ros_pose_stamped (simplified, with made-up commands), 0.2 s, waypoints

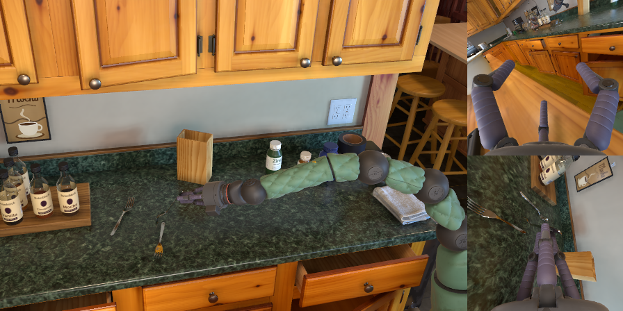R 378 -960 171, 19 -92 -35, 7 -34 94, 10. L 486 69 135, 6 -100 -7, -99 -7 11, 102. Camera 1432 -213 1133, -75 -41 -53, -50 86 4
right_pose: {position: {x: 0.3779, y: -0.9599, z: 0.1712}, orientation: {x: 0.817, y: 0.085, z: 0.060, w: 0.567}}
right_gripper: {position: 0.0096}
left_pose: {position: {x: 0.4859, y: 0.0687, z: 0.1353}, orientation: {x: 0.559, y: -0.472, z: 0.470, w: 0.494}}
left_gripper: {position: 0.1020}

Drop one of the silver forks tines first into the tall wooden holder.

right_pose: {position: {x: 0.3779, y: -0.9606, z: 0.1676}, orientation: {x: 0.817, y: 0.085, z: 0.060, w: 0.568}}
right_gripper: {position: 0.0000}
left_pose: {position: {x: 0.4859, y: 0.0686, z: 0.1353}, orientation: {x: 0.559, y: -0.472, z: 0.470, w: 0.494}}
